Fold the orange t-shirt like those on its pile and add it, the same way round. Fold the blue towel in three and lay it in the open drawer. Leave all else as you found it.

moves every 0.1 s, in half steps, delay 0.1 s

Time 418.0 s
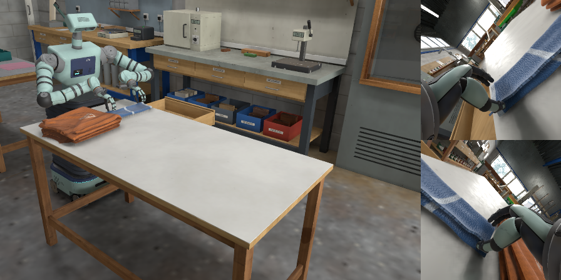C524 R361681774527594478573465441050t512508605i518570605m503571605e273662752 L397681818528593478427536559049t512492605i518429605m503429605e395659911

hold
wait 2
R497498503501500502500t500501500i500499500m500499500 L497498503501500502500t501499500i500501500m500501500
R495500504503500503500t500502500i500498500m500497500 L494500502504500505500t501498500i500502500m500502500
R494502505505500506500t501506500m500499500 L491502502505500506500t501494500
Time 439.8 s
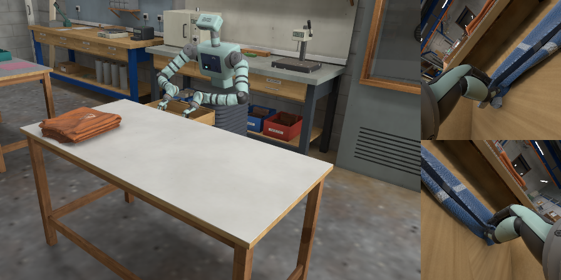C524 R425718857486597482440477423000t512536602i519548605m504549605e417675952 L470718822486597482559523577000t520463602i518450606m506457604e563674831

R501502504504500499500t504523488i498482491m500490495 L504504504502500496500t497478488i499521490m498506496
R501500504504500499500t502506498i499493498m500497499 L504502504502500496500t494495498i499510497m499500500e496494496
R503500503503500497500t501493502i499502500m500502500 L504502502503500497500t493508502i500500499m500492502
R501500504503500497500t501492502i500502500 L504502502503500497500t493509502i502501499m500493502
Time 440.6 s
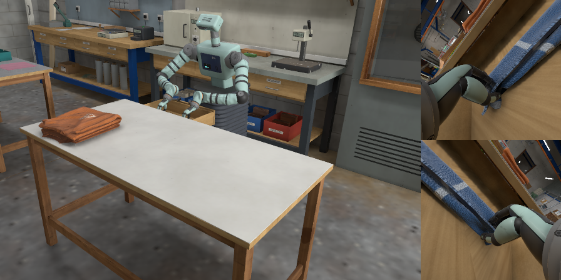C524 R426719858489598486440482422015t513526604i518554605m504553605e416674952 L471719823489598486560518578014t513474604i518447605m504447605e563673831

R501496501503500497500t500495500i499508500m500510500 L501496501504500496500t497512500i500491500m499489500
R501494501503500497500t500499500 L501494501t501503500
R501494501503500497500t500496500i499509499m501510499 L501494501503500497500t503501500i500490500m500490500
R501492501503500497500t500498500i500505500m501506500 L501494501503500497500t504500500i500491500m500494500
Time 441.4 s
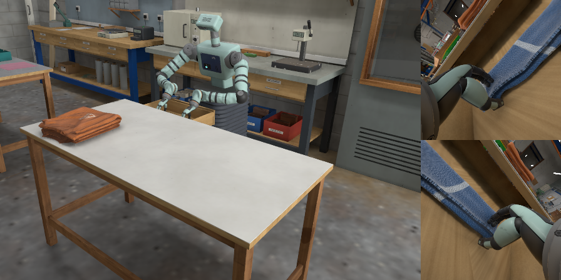C524 R426717859493599492439489421039t513515604i517566605m504568605e416673951 L471718823493599491561511579042t512486604i518430605m504433605e562672830

R501492501t500495500i500505500m500503500 L501490501503500497500t500505500i500499500m500497500
R501490501501500499500t500496500 L501490501
R501486501501500499500e493490493 L501488501501500499500
R500482500501500499500i500501500 L500482500503500497500
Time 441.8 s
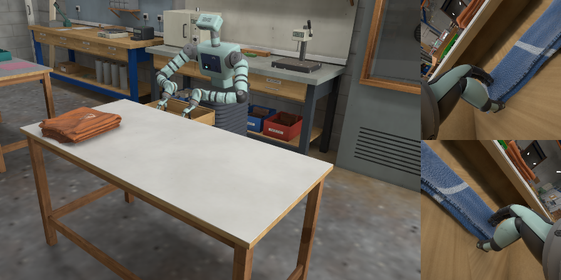C524 R426716859495600493439492421048t512510604i518570605m503570605e415673950 L471716823495600493561509579049t512491604i518430605m504430605e562671829

R500476500501500499500 L500476500
R500470500501500499500 L499470501
R500468500501500499500 L499468501501500499500
R500468500501500499500 L500468500
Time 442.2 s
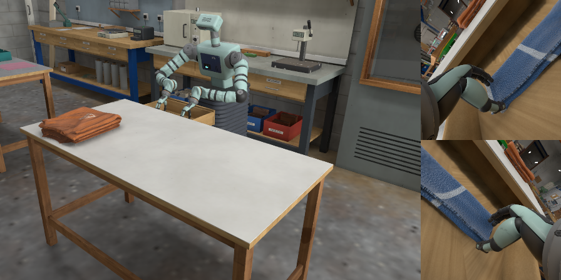C524 R426712858496600495439493421050t512508604i517571605m503571605e414670949 L471712823496600494561507579050t512492604i518429605m504430605e561670828

R500470500501500499500 L500470500e495484488
R500472500 L500472500
R500478500 L500478500501500499500
R500486500 L500486500
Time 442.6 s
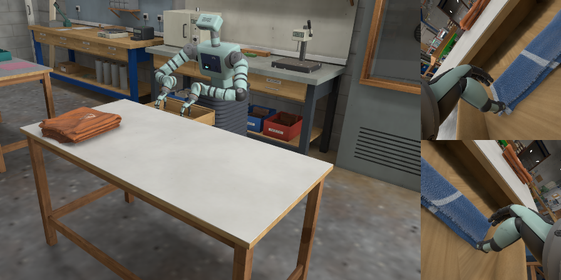C524 R426706858497600496439494421050t512508604i517571605m503571605e413668948 L471706823497600495561506579050t512492604i518429605m504430605e560667826

R501492501 L500492500
hold
hold
R501490501t500499500 L501490501m500499500
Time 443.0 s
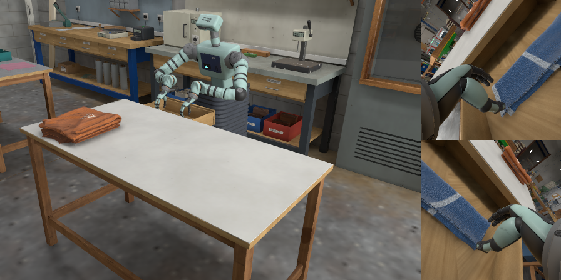C524 R425704858497600496439495421050t512508604i517571605m503571605e412668948 L471704823497600496561505579050t512492604i518429605m504430605e559666826

R500480503i500501500m500501500 L503482503t501501500
R500470503 L503470503
R500462503t500499500 L504460502i500499500m500499500
R501452504m500501500e486476491 L504452502t500501500
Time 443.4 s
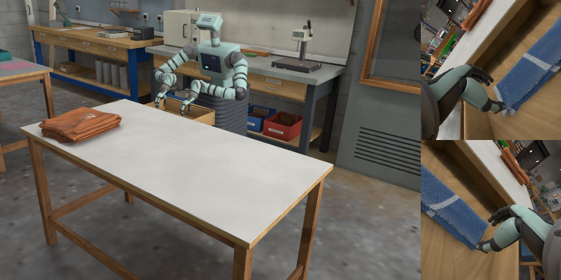C524 R425701858497600496439494421051t512508604i518571605m503571605e412667947 L471701823497600496561505579051t513493604i518429605m504429605e559665825

R500446506t500498500i500501500m500501500e485474489 L505446503t500501500i500498500m500499500
R500444506t500499500m500501500 L506444500
R500446506t500499500i500501500m500501500 L506446500t500501500m500499500
R500448506i500501500m500501500 L506448500
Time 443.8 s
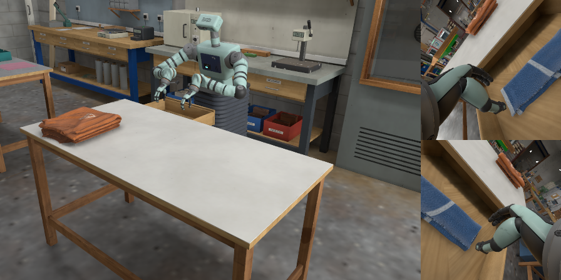C524 R425690859497600495439494421053t512506605i518572605m503572605e409662946 L472690823497600496561505579053t513493604i518428605m504428605e559661822

R498454507t500498500i500502500m500502500 L506454497t500502500i500499500m500498500
R494458511 L509460495
R488464516t500498500i500502500m500502500 L512462492t500502500i500498500m500498500
R479464524 L518462487499500501500t500502500
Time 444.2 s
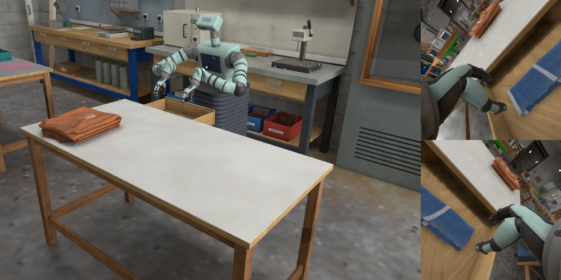C524 R424680860497600495439494421056t512505605i518574605m503574605e407658945 L473680822497600496561505579055t513495604i518427605m504427605e558656820

R473462533500502500500t500498500i500502500m500502500 L525464480499502501500m500499500
R465462539499504501500 L530464476t500502500i500498500m500498500
R459464545t500498500i500502500m500502500 L533464471499502501500
R455466549499502501500 L536464468t500502500m500498500
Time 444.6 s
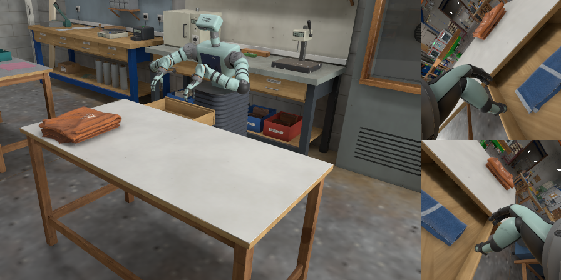C524 R418673867496600495438494422060t512504605i518576605m503575605e402652952 L478673817496600495562506578059t513496604i518425605m504425605e564651818

R453466550t500498500i500502500m500502500 L537464467499502501500
R453466550500504503500 L537466467499504501500t500502500i500498500m500498500
R452470548500504503500t500497500i500502500m500502500 L537470467499504501500
R455472546499502501500 L536474468499502501500t500502500m500498500
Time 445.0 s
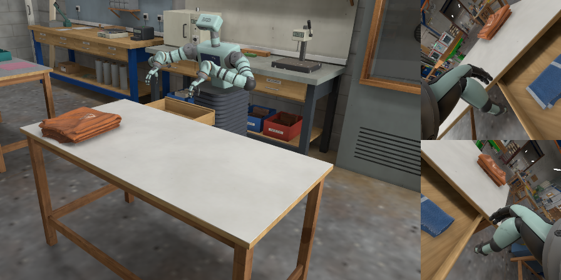C524 R407666877495600494436492423063t512502605i518577605m503577605e399646965 L486666810495600494564508577062t513498604i518424605m504423605e574645817

R458474543499502501500i500502500m500502500 L533474471497502500500
R464478538 L528478475497502500500t500502500i500498500m500498500
R470484532499502501500t500498500i500502500m500502500 L524482479
R479488524 L516488485499500501500t500502500i500498500m500498500
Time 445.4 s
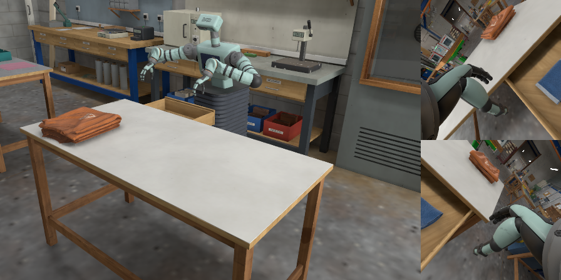C524 R398661886494600493436491424067t512499605i518579605m503579605e398641977 L493661803494600493565509575066t513500604i518422605m504421605e583641818

R486490515501502501500 L512492492
R494494508501502501500 L507494496
hold
hold
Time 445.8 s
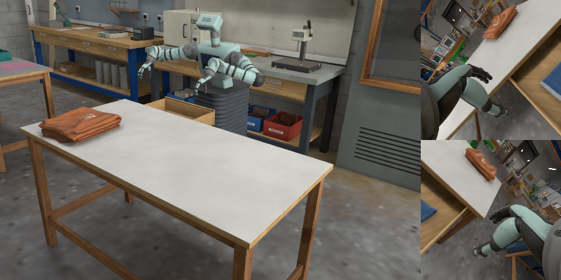C524 R394659890493599493435490425070t512498605i518581605m503580605e398639981 L496659801493600493565510575069t512502604i518420605m504420605e585640819

hold
hold
hold
hold
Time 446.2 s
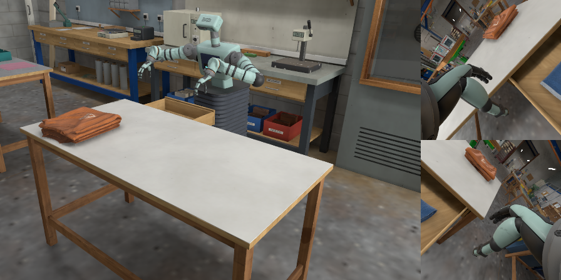C524 R394659890493599493435490425071t512498605i518581605m503580605e399639981 L496659801494600492565510575070t512502604i518420605m504419605e585640819

hold
hold
hold
hold
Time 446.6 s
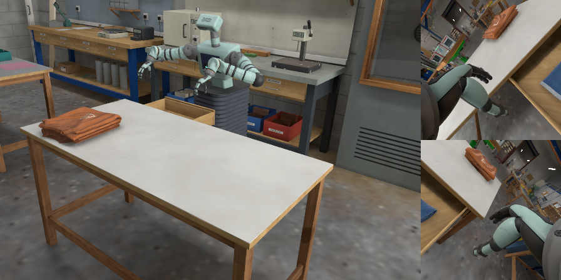C524 R394659890493599493435490425071t512498605i518581605m503580605e398639981 L496659801494600492565510575070t512502604i518420605m504419605e585640819

done
